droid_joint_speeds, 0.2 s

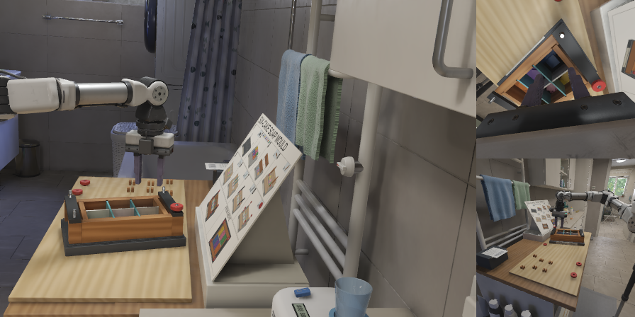R joints 66 107 -87 100 -73 89 139, 729 -120 148, 1 0 -100, 97 -24 1, 44. Torso joints 616. Camera 760 -1424 552, 14 96 -25, 99 -13 7

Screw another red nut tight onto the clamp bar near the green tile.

[0.07, -0.11, 0.17, 0.67, -0.11, -0.02, -0.79, 0.60, 0.000]
